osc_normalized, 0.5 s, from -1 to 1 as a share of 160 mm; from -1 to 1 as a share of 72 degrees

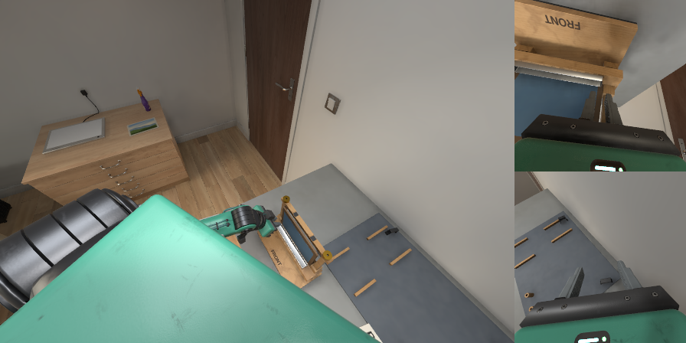R 490 -680 224, 63 35 -69, 49 -87 1, 64. L 440 152 145, 57 -33 -76, 50 87 -1, 18. Base. Head 32 50. Camera 118 38 865, 54 34 -77, 53 -85 0

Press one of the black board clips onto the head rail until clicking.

[-0.110, -0.092, -0.664, -0.005, 0.009, 0.019, -0.17, 0.000, 0.000, 0.000, 0.000, 0.000, 0.000, 0.68, 0.000, 0.000, 0.000, 0.000, 0.000]
